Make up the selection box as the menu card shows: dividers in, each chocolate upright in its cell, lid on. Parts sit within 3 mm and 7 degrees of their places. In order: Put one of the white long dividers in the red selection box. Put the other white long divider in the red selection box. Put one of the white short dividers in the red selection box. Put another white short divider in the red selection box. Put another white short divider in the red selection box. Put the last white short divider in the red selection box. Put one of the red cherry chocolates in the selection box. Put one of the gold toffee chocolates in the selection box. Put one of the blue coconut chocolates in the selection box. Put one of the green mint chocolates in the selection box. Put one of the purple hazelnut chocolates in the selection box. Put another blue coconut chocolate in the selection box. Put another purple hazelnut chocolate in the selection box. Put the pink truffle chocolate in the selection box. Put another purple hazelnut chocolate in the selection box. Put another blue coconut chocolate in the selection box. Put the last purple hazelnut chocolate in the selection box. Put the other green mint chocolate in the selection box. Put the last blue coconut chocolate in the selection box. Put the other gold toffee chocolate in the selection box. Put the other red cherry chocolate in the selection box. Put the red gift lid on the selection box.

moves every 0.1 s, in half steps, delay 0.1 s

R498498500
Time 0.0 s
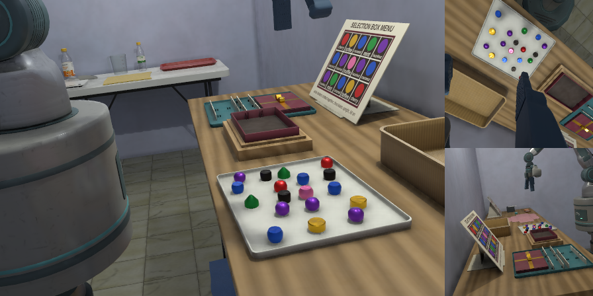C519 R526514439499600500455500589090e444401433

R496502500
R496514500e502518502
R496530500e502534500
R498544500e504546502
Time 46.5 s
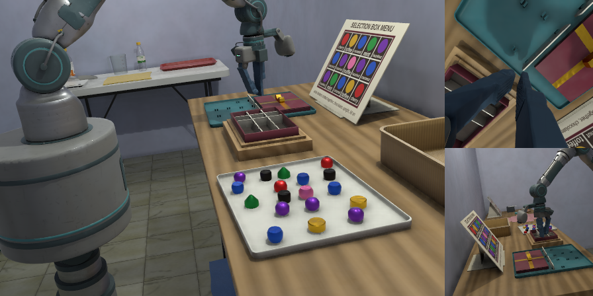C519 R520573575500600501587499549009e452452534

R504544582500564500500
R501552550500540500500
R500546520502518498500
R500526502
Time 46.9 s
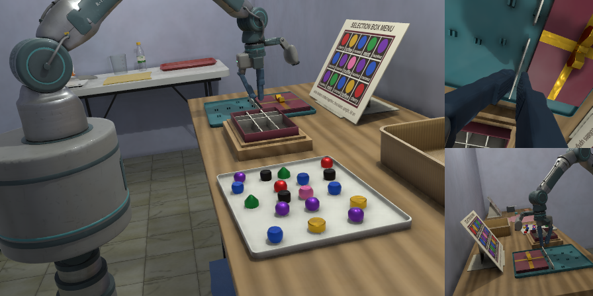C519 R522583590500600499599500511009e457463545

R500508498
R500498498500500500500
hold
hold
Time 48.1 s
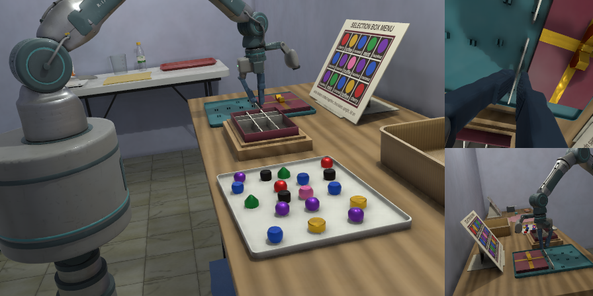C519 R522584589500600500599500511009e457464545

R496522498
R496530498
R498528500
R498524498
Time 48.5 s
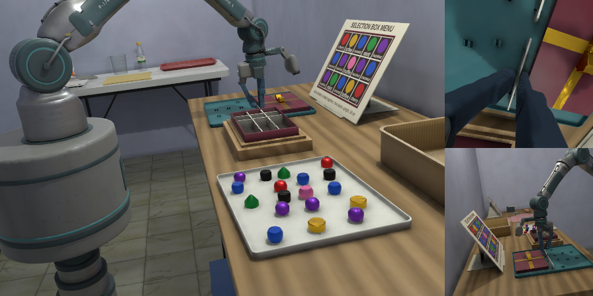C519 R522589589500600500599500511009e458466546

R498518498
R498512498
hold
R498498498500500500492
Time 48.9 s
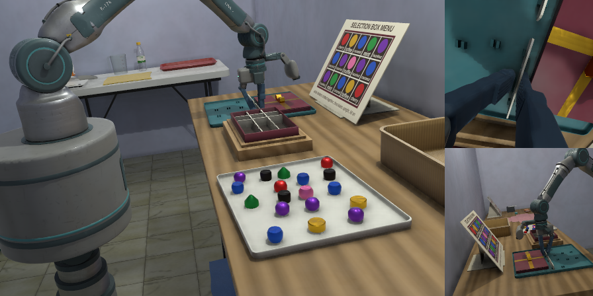C519 R521592589500600500599500511009e459468547

hold
hold
hold
hold
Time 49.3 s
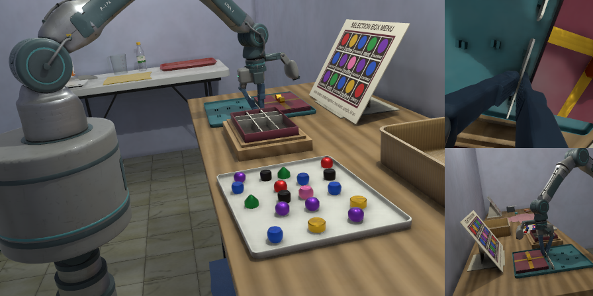C519 R521592589500600499599500511002e459468547

hold
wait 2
R498476498
R498450498
R497420494502496500500
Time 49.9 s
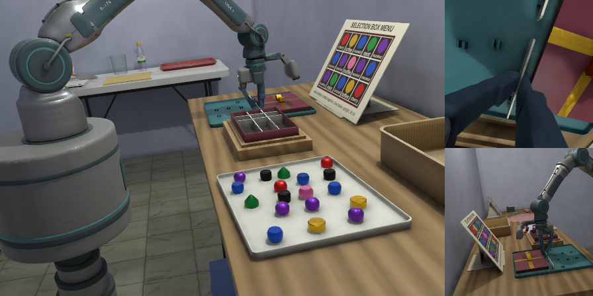C519 R521591589500600499599500511002e459468547

R498408484500490500500
R499422452500470500500
R498452420500448500500
R496480398502436500500
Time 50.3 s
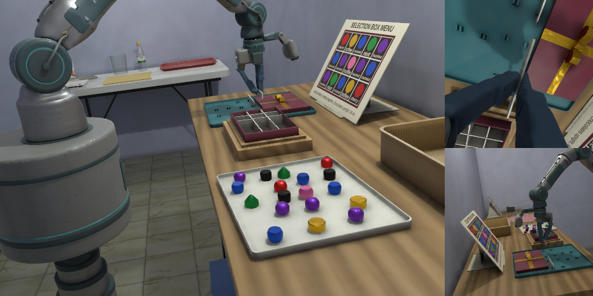C519 R521574583501600500597499526002e453455538

R495492392502432500500
R495496390500430498500
R495496390500430498500
R495498392500430498500
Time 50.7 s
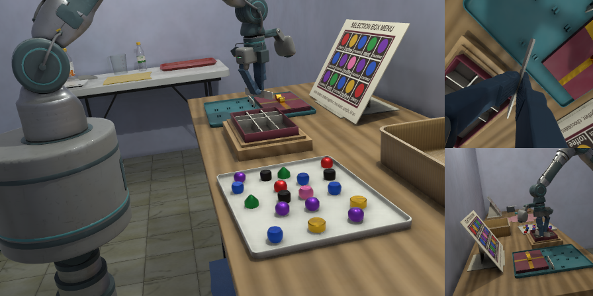C519 R520573564501600502577498564002e452449529

R495498392500430498500
R495498390498430498500
R495496390498430498500
R496498394498430500500
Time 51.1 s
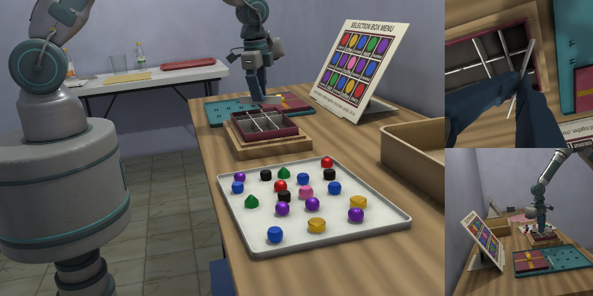C519 R519572541501600503535496593002e451444518

R496502400500434500500
R495514428500452500500
R496524458498474500500
R499518486498488500500
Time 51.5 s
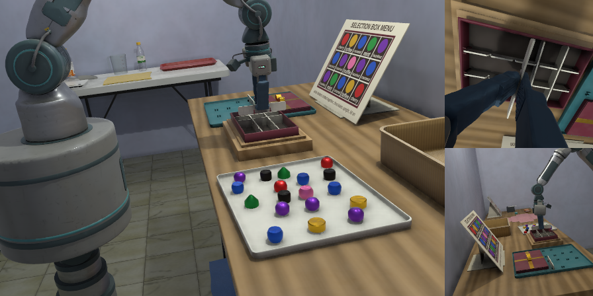C519 R518575520499600505489495599002e452444508

hold
hold
R496496500
hold
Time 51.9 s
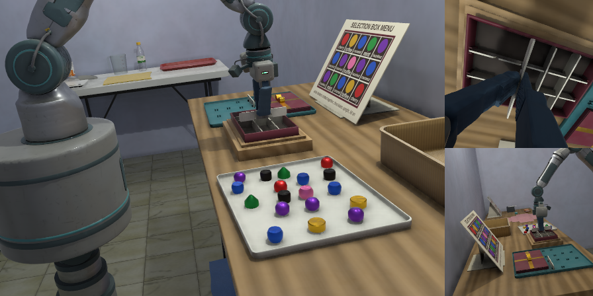C519 R519576519499600504486496599002e453444507

hold
R496498502
hold
R496498502
hold
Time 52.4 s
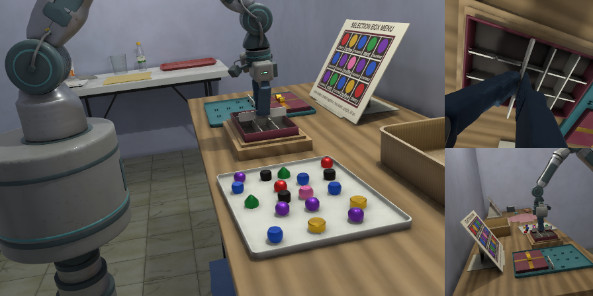C519 R518576520499600504486496599002e452444507

hold
R498506502498500500500
R498512502498500502500
R498518502
R498516500
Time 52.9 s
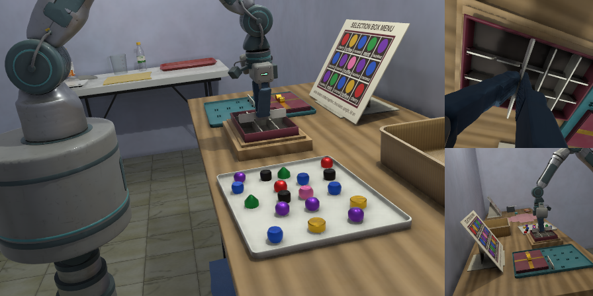C519 R518578520498600503486497599002e454445508

R498518500
R498518500
R498522500
R498520500500500500510
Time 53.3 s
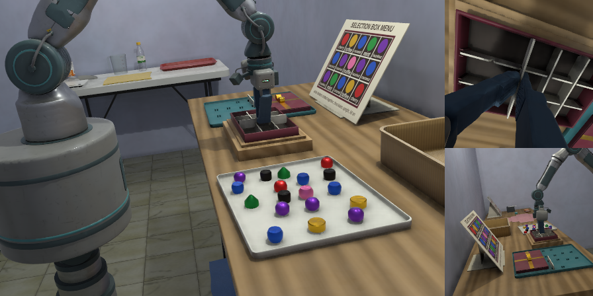C519 R518582520498600503486497599002e456447508

hold
R498502502
hold
hold
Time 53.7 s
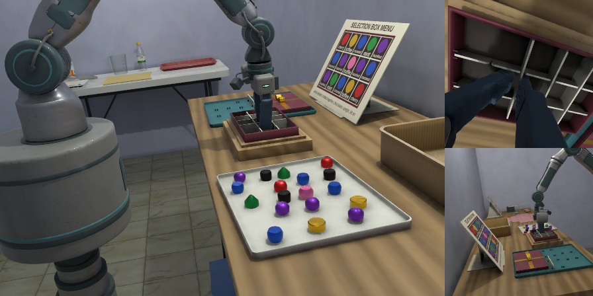C519 R518585520498600503486497599016e457449509

R498502500500500500493
hold
hold
hold
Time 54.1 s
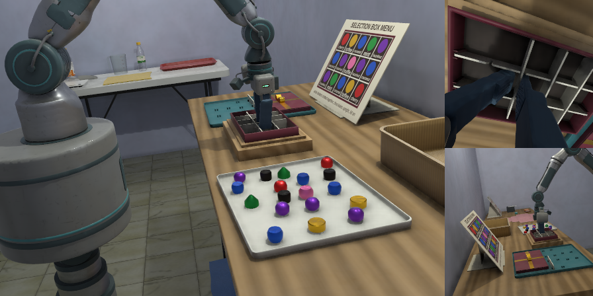C519 R518585520498600503486497599008e457449508

hold
R498472502
R498446502
R498432500
R494444503
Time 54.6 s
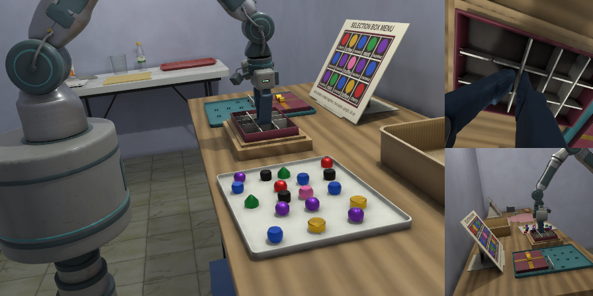C519 R518578520498600503486496599008e453444508

R496466522500510500500
R497488549500520500500
R498498579498532502500
R496498599498542502500
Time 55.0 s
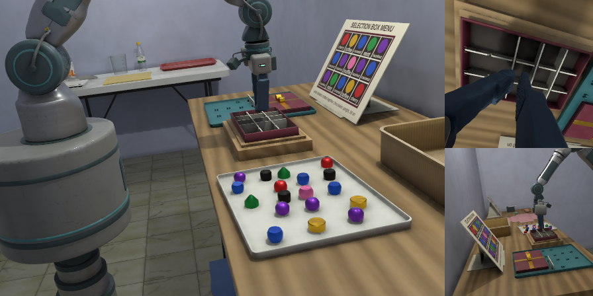C519 R518572524499600503493497600008e451443510

R495498611500546500500
R495498611500546500500
R495498611500546500500
R495496611500548500500
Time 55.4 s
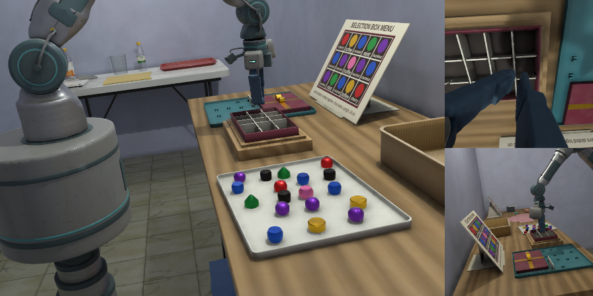C519 R518573546498600502525498597008e451446521

R495496611502548500500
R495498611502548500500
R497498611500546500500
R495498609500546500500
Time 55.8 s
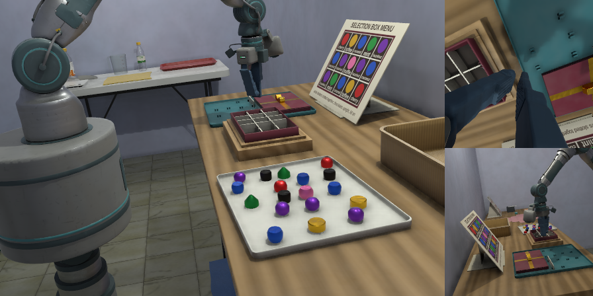C519 R518573569499600502556499583008e451450532

R497498609500548500500
R497496609502548500500
R497496609502546500500
R495498609500546498500
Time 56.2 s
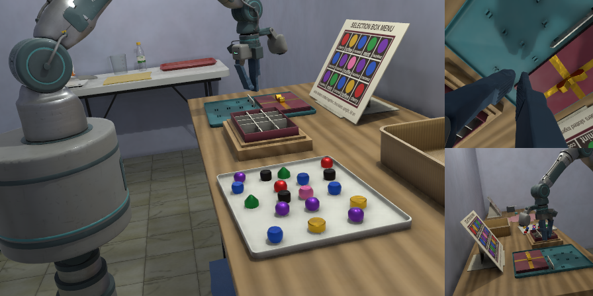C519 R518573592499600501581500558008e452458544

R495500609500546500500
R496504607500546500500
R497522595500542500500
R498544579500536500500
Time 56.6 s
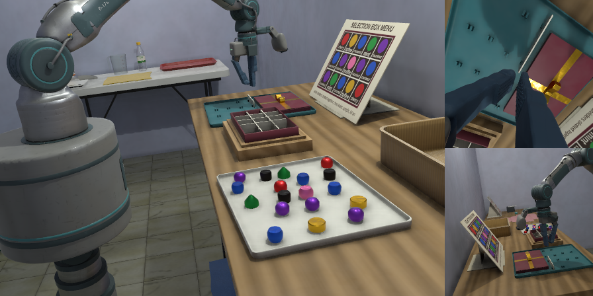C519 R517573616500600500596501528008e453470557

R497554549502522500500
R500548520
R498524502502502498500
R500506496
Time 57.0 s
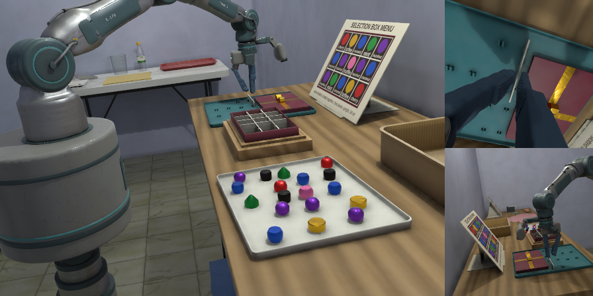C519 R517583627499600499599501511008e455483565

hold
hold
hold
hold
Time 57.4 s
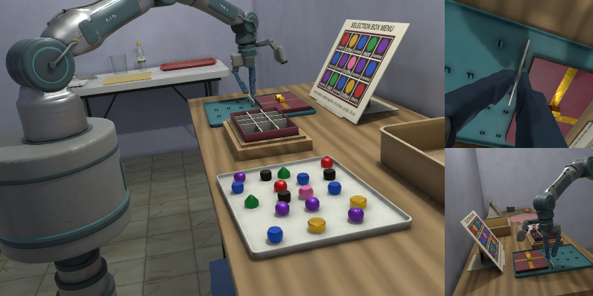C519 R517584627500600500599500511008e455484565

hold
R499496494
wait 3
R500510498
R500522498
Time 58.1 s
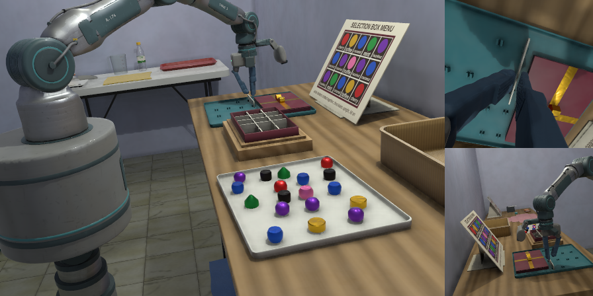C519 R517584627500600500599500511008e455483565

R500530498
R500528498502498500500
R498524496
R496522496
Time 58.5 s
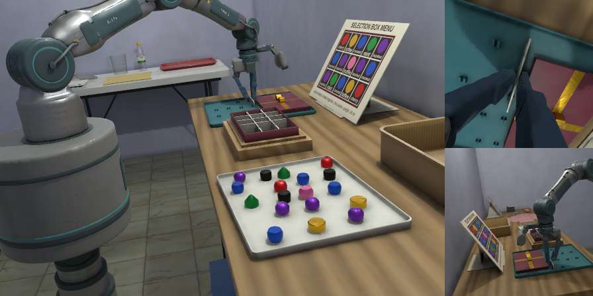C519 R518590627500600500599500511008e456486566

hold
R498500498
hold
R498502498500500500492
hold
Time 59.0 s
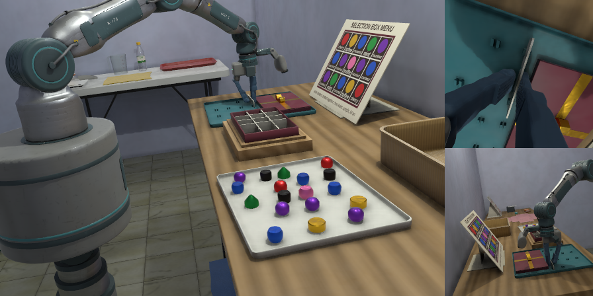C519 R517592627500600500599500512008e456488566

hold
hold
hold
hold
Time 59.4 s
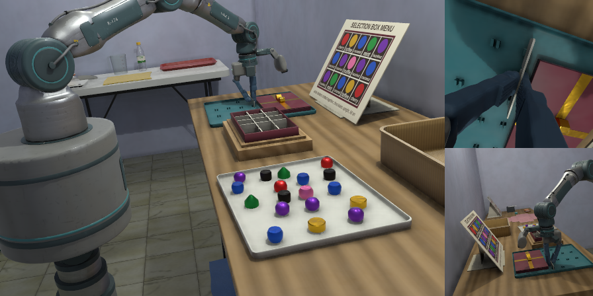C519 R517592627500600500599500512002e456488566

R498478498
R498452496
R499416492
R498404480500494500500
R499420448500480500500
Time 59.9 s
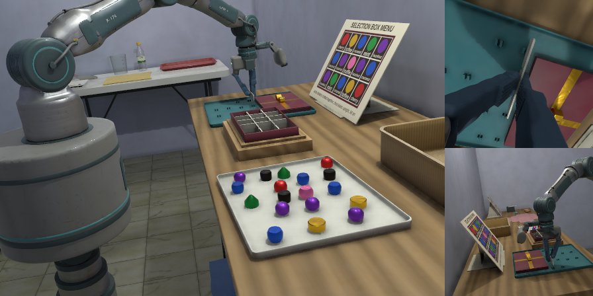C519 R517584627500600500599500511002e454482564

R502450415500468500500
R504476393500462500500
R503490389500460500500
R503498387500458500500
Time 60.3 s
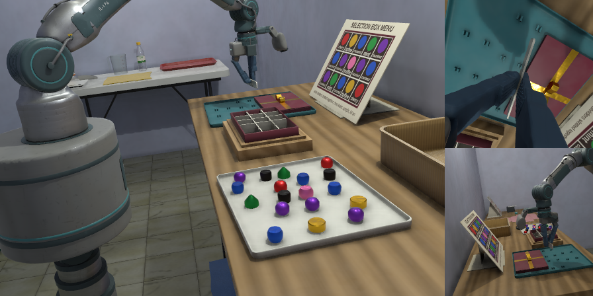C519 R518573612501600501595499531002e452467555

R503498387500458500500
R503496387500458500500
R503496387500458500500
R503496387500458498500
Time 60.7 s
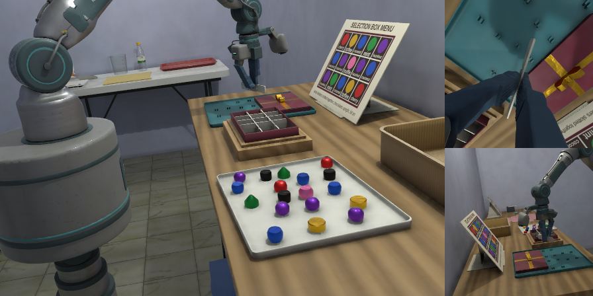C519 R518573589500600502581498559002e452456542

R503498387498458498500
R503498389498458500500
R503498389498458500500
R503498387500458500500
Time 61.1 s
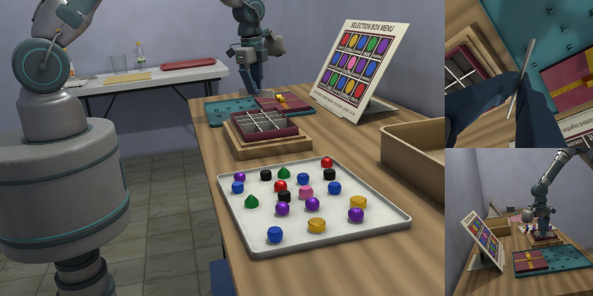C519 R519573566500600502559498581002e451449530

R501498387500456498500
R501498389500456498500
R501496389498458498500
R501498389498458500500
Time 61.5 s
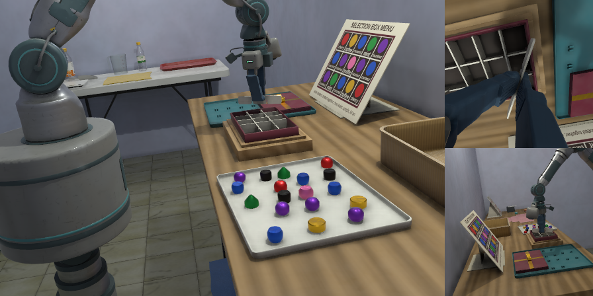C519 R519573540500600504528496596002e451444516

R501498389498458500500
R501498389500458500500
R502500397500460500500
R501512426498472500500
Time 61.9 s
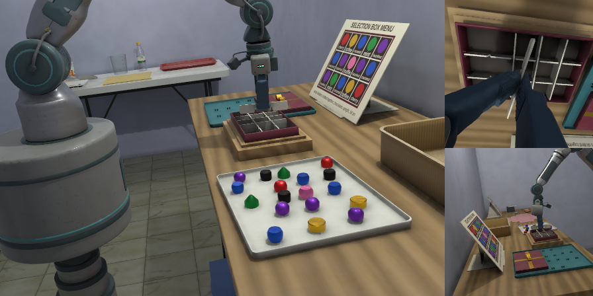C519 R520573520500600504501496600002e451443507

R500524458498484498500
R498518484498492498500
R498504496
hold
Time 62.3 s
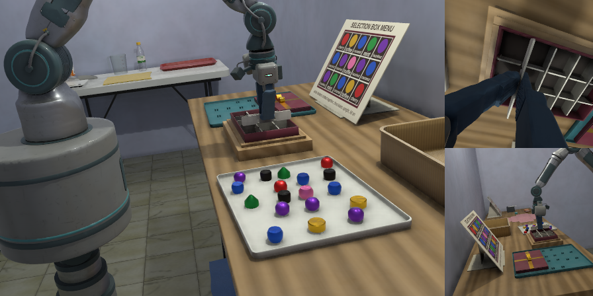C519 R520576508499600504486496599002e453444502

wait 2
R498498500
R498498502
R496498504
R496498504
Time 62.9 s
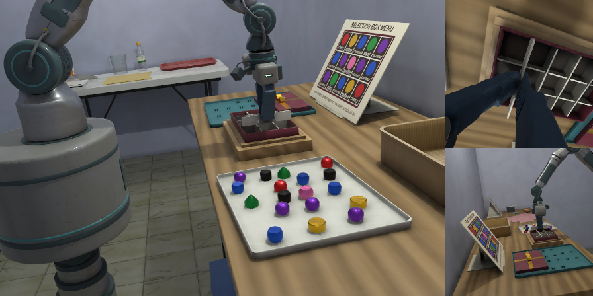C519 R520576508499600504486496599002e453444502

hold
hold
R498504500498500502500
R498512500498500504500
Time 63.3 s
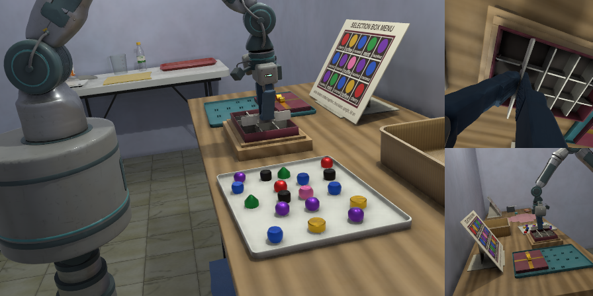C519 R520577509499600503486496599002e454444502

R498518500
R498518500
R498518500
R498520500
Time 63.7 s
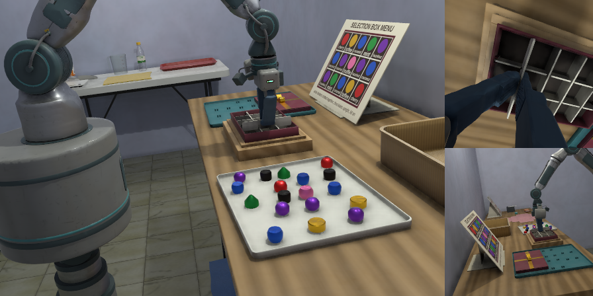C519 R520581509497600503486497599002e456446503

R498520500
R498518500500500500510
R496510500
R498502500500500500504
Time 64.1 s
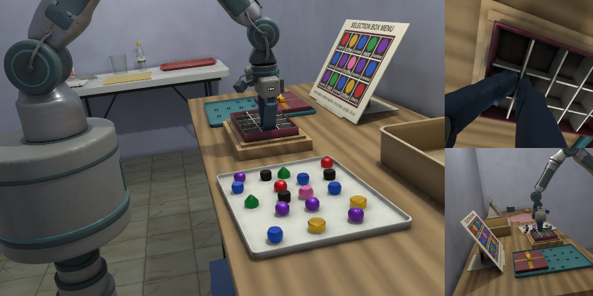C519 R520585509497600503486496599014e458449503

hold
hold
hold
hold
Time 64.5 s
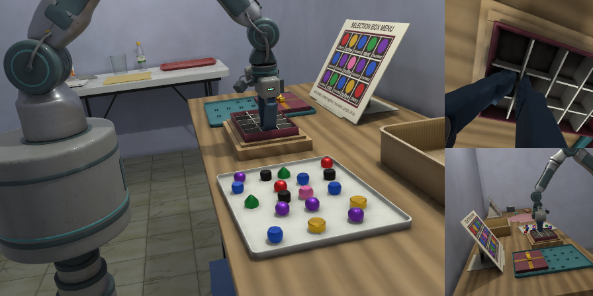C519 R520585509497600503486496599007e459449503

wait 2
R498474500
R496444500
R496418500
R496418498500502500526
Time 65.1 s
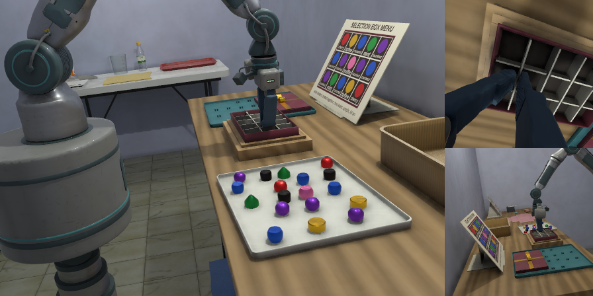C519 R520578509497600503486496599007e456446502

R500446480502514498500
R502480456502530498500
R503498425506548495500
R503498405508562495500
